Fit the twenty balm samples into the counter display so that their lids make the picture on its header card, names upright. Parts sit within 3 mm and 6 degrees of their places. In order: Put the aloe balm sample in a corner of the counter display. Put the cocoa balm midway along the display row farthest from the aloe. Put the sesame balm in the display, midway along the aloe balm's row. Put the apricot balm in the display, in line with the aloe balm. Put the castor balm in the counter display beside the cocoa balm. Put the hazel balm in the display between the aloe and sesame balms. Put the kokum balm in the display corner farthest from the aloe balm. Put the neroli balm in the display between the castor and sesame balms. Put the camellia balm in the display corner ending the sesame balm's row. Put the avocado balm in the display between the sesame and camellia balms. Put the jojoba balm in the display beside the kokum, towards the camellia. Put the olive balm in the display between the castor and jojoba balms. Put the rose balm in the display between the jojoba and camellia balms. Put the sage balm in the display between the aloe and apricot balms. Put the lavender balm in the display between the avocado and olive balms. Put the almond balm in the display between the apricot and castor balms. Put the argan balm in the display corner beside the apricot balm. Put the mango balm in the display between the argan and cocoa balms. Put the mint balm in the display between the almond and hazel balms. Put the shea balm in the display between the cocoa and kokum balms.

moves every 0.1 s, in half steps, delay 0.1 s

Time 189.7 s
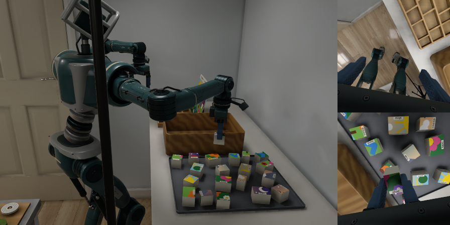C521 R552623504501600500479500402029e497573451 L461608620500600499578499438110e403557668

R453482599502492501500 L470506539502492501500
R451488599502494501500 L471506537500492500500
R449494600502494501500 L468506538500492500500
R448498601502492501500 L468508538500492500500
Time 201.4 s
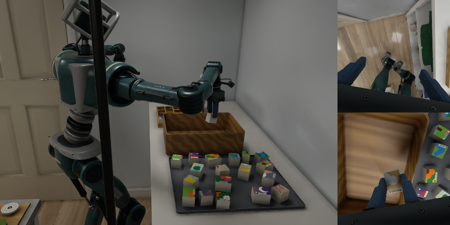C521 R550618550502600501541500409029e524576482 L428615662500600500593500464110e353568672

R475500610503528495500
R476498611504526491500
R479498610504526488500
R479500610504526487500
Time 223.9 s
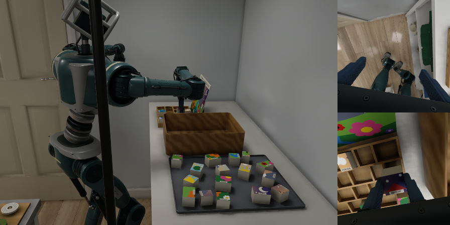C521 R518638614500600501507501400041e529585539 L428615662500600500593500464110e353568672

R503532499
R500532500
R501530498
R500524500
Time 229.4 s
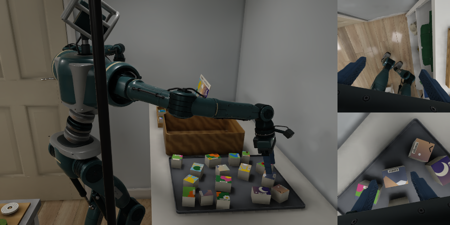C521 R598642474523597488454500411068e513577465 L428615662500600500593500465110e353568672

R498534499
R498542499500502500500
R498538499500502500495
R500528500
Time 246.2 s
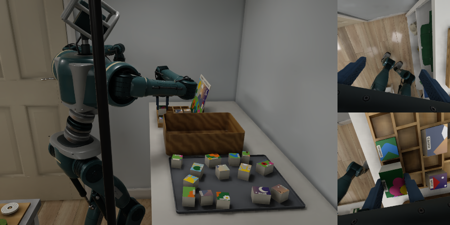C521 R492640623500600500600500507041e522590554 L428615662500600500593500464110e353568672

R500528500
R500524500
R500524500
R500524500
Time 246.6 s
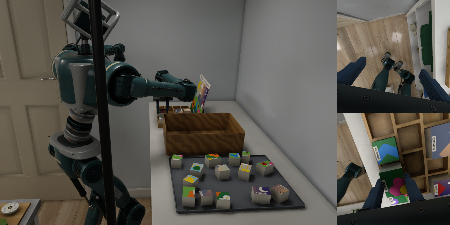C521 R492646623500600500600500507041e521592553 L428615662500600500593500465110e353568672

R500520500
R500514500
hold
hold
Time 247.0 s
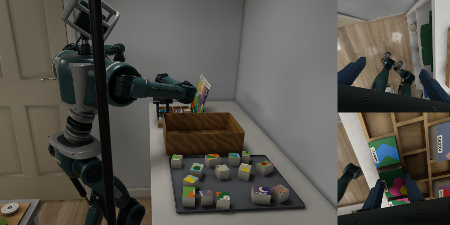C521 R492650623500600500600500507041e521594553 L428615662500600500593500464110e353568672

hold
R500498500500500500509
hold
R500500500
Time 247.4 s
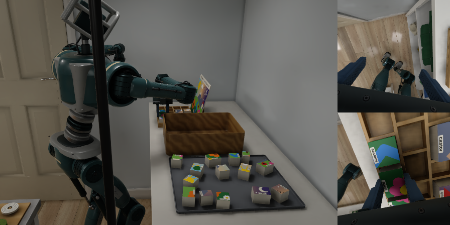C521 R492650623500600500600500507045e521594553 L428615662500600500593500464110e353568672

hold
hold
hold
R501474498
R504444491
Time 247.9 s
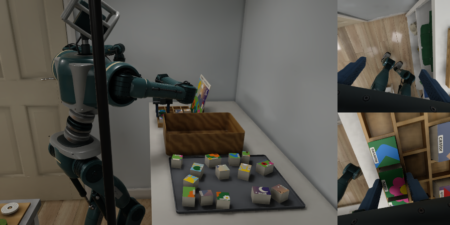C521 R492650623500600500600500507050e521594553 L428615662500600500593500464110e353568672

R519424471501502498500
R533420447500504500504
R542422429500506500500
R546432420500506500500
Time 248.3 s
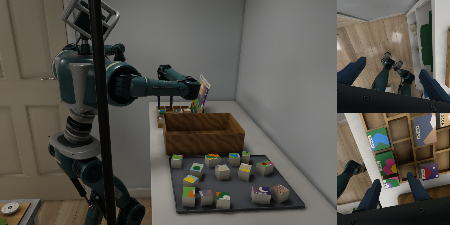C521 R497634616500600500600500505054e525588548 L428616662500600500593500464110e353568672

R551452411498506499500
R556472405497504501500
R556488400499504502500
R555496398500506500500
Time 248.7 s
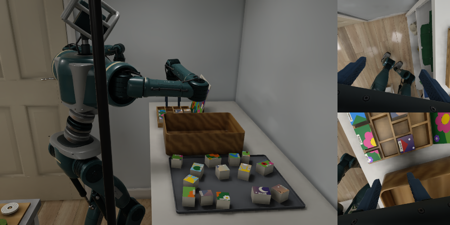C521 R510625594500600500600500501054e532583523 L428616662500600500593500464110e353568672

R553500397498506499500
R551502396497504501500
R550500395499504502500
R548500394500506500500
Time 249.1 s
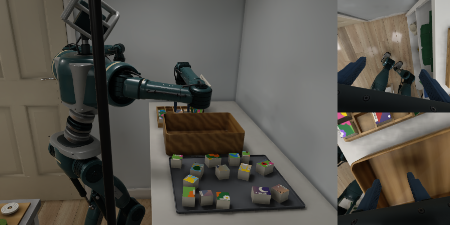C521 R519625575500600500600500498054e531582504 L428616662500600500593500464110e353568672

R544500392498506499500
R541500391498506499500
R534500390
R531500388498504499500
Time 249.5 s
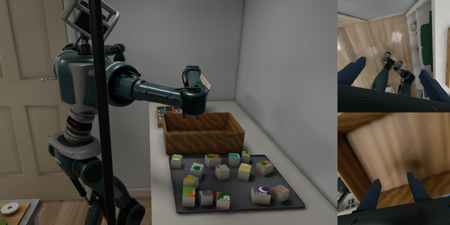C521 R529625549500600500600500494054e520578474 L428615662500600500593500464110e353568672

R529498387498506499500
R523500386500506500500
R517502385500506500500e417476425
R512504385e411480432
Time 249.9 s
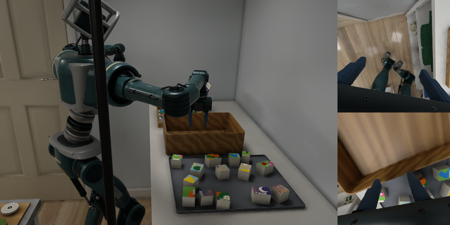C521 R534625528500600501599500490054e508573460 L428616662500600500593500464110e353568672

R507512387500506500500e410482442
R500522386
R493530387497506501500
R488532389497506501500
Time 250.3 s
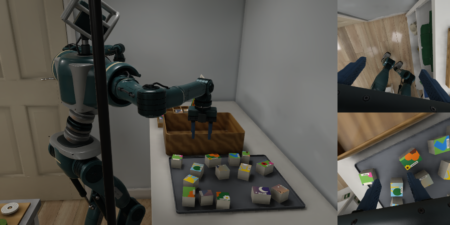C521 R535629504500600501599500486054e489569447 L428615662500600500593500464110e353569672

R483532394e418488473
R482530402500504500500
R484526423500504500500
R487518445
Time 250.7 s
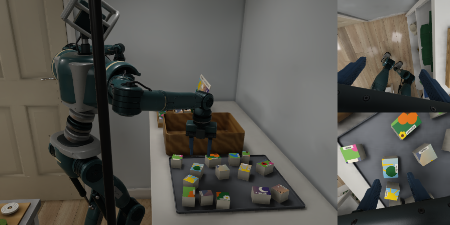C521 R531636481500600500598500482054e469565441 L428615661500600500593500464110e353568672

R492508471
hold
hold
hold
hold
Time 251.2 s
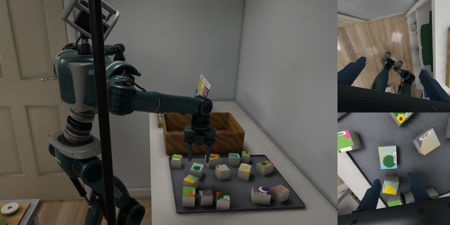C521 R530637477500600500598500482054e466565441 L428616662500600500593500464110e353568672

R498476499500502500500
R498458495500496500500
R492472485500472500500e479500498
R486500478500446500500e477510497
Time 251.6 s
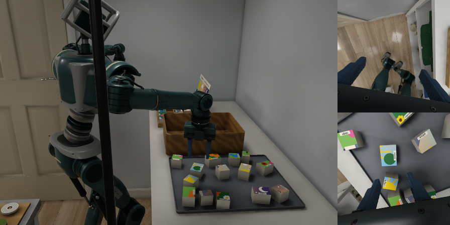C521 R530632476500600500599500485054e465564440 L428615662500600500593500465110e353568672

R483520476500430500500e477510497
R485528477500426500500e477504497
R485530477500426500500e480504499
R486530478498426499500e485504499
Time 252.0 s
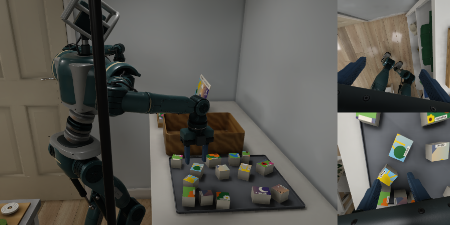C521 R526637471500600501591500541054e459566440 L428616662500600500593500464110e353569672

R487528480498430499500e489506499
R488528483499434502500e492504498
R490522484499446502500e489500499
R493516488500460500500e491500500
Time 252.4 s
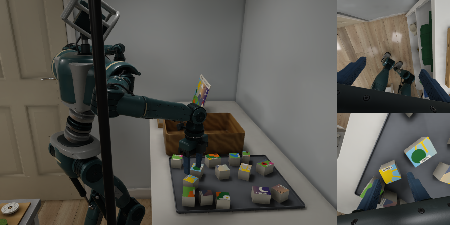C521 R524642467500600500566500575054e457566440 L428615662500600500593500464110e353568672

R495508493500480500500
R498502499500494500500
hold
hold
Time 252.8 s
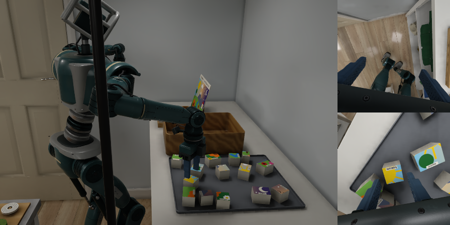C521 R523643466500600500556500583054e456566440 L428615662500600500593500465110e353568672

R498516499
R498532499
R498540499500502500500
R499536502500502500495
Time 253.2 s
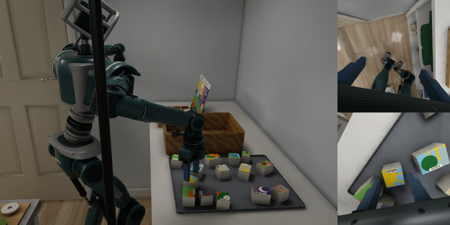C521 R523648466500600500556500583054e457567440 L428615662500600500593500464110e353568672

R499526502
R500514500
R500506500e496508498
R500502500
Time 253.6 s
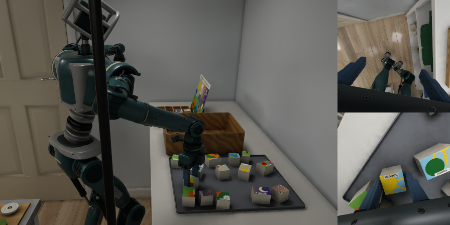C521 R523653466500600500557500582049e459568440 L428615662500600500593500464110e353568672

hold
R500500500500500500490
R500500500
hold
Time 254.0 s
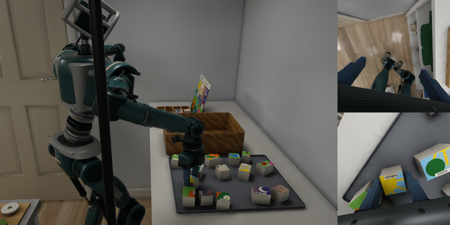C521 R523653466500600500557500582043e458569439 L428615662500600500593500464110e353568672

hold
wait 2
R500476500
R501448503
R505424516500498500500e488484501
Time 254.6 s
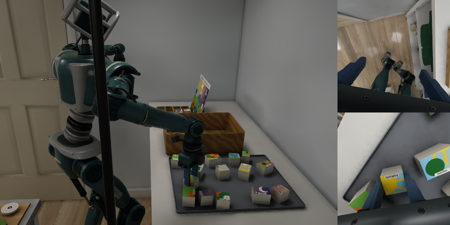C521 R523651466500600500557500582041e458568439 L428615662500600500593500464110e353568672

R513414533500494500500e504488502
R521428562500492500500e534494503
R526450587500490500500e560498505
R531462600500490500500e578502510
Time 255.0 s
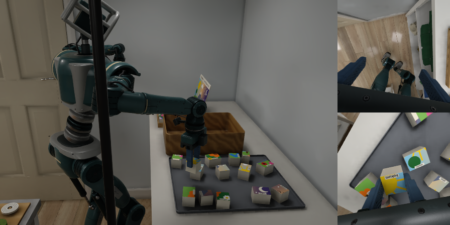C521 R525635473500600500554500584041e459565440 L428615662500600500593500465110e353568672

R530464602500490500500e585510513
R525464602500490500500
R523464603502490501500
R520466604502490501500
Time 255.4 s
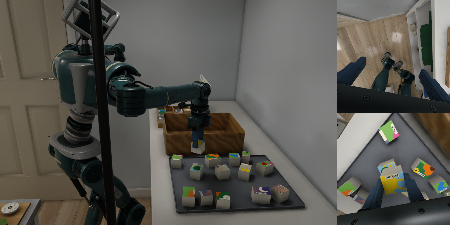C521 R531627494501600500547500588041e476567443 L428615662500600500593500464110e353568672

R519466605500490500500
R517472606500488500500
R511478608500488500500
R509484609500490500500
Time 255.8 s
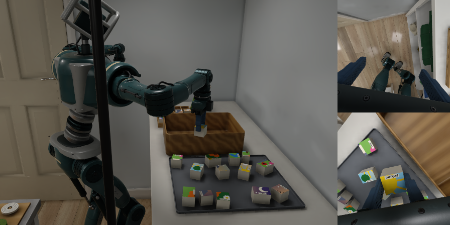C521 R535619519500600499539501592041e502571455 L428615662500600500593500464110e353568672

R506488610501490498500
R503490611503490499500
R500490609502490501500
R497490610500490500500e566518602
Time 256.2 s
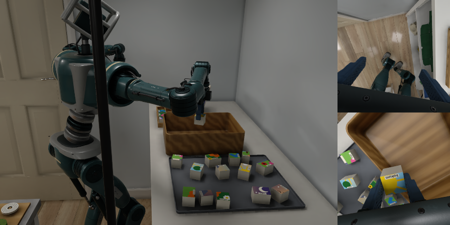C521 R536617540500600500533500594041e516576468 L428615662500600500593500464110e353568672

R494490611500488500500e556510604
R490488611501488498500
R486490609501490498500
R483490606502490501500
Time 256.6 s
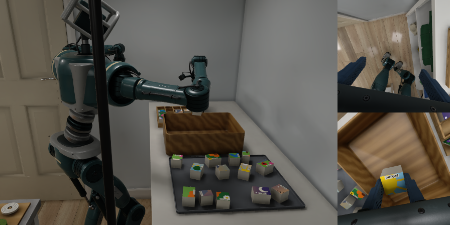C521 R535614563500600499525501597041e528579491 L428616662500600500593500464110e353568672

R483492597502490501500e518488589
R487492576500492500500e511476568
R489494553e505486549
R495496529502498501500
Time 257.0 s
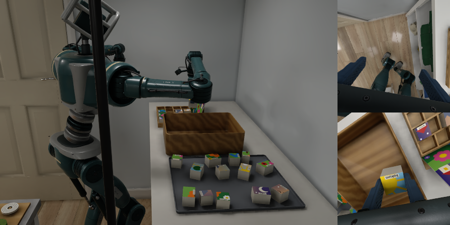C521 R531613583500600499519501598041e532577510 L428616662500600500593500464110e353568672

hold
R500500500
R500500500501500498500
R500500500
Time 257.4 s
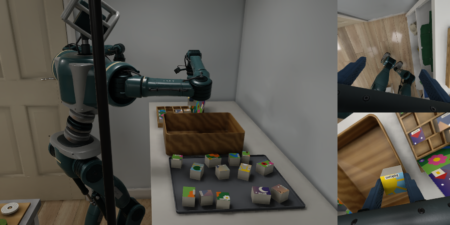C521 R531612586500600500518500598041e532577514 L428615662500600500593500464110e353568672

hold
hold
B501505506
B504513516
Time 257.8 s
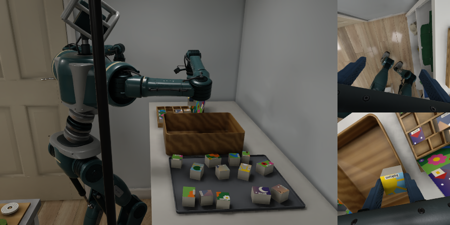C521 R531612587500600500518500598041e532577514 L428615662500600500594500465110e353568672

B506521527
B508527534
B509530538
B509530538
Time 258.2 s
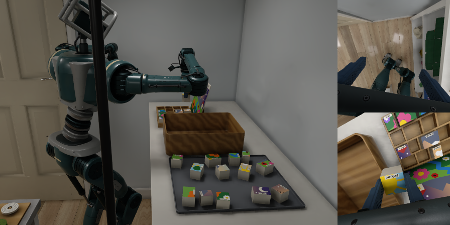C521 R522612605500600500510500600041e531577529 L414615671500600500596500472110e341568675

B508526534
B506519525
B503511514
hold
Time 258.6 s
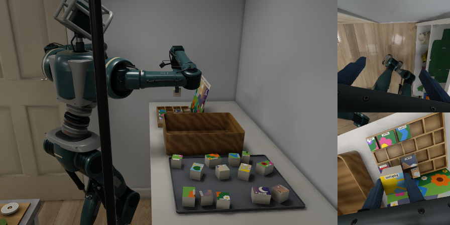C521 R512612625500600500501500600041e526577552 L397616681501600500598499481110e323568679

hold
hold
hold
hold
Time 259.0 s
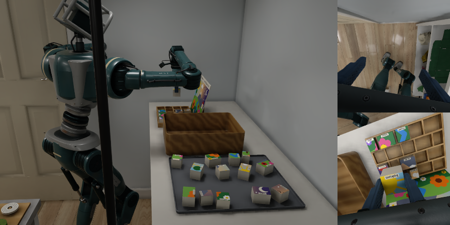C521 R512612625500600500501500600041e526577553 L397615681500600500598500481110e322568679

R506510519
R515524541500498500500
R522538564500496500500
R528544579500496500500
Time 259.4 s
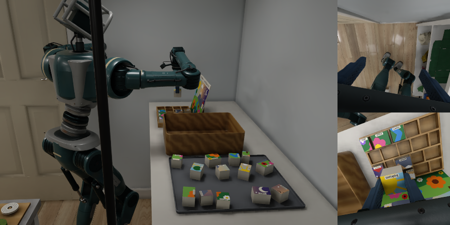C521 R514615630500600500500500600041e525578557 L397615681500600500598500481110e322568679

R531548587500496500500
R532548589500496500500
R530550588501494498500
R531550587501494498500
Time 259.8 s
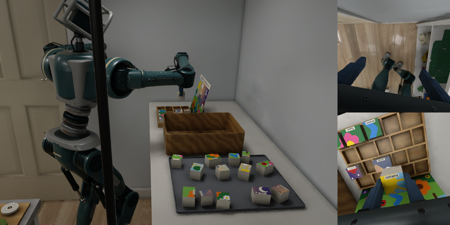C521 R520625649499600500497500600041e521580572 L397615681500600500598500481110e322568679

R530548584
R528542579501496498500
R523532563
R516522544
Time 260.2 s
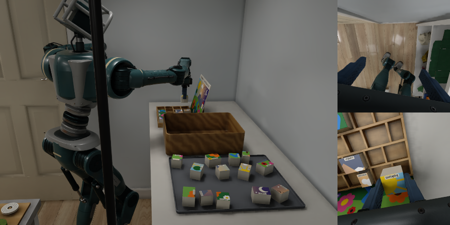C521 R525635665500600499494501600041e510582590 L397615681500600500598500481110e322568679

R511512523503498499500
hold
hold
hold
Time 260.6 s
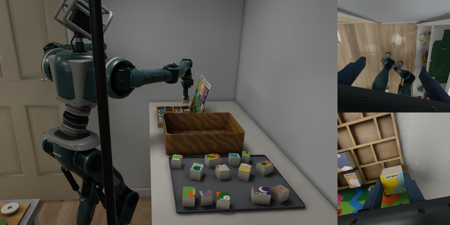C521 R527637670500600500493500600041e503582598 L397615681500600500598500481110e322568679

R495504502
R493512501
R493528501
R498540499
